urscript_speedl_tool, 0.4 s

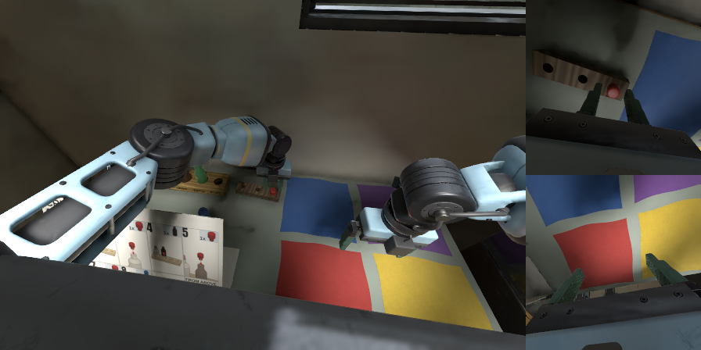R 241 425 166, 0 100 0, 99 0 -14, 110. L 38 553 440, 1 100 -1, 99 -1 -14, 41. Base. Head 8 48. Camera 1408, 0 74 67, 100 0 0

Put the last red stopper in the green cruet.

speedl(in_tool([0.000, 0.000, 0.000, 0.00, 0.00, 0.00]), a=5) # right
rq_move(0) # right
speedl(in_tool([0.001, -0.001, 0.023, 0.00, 0.00, 0.00]), a=5) # left
rq_move(161) # left
set_base([0.000, 0.000, 0.000])
set_head([0.00, 0.00])
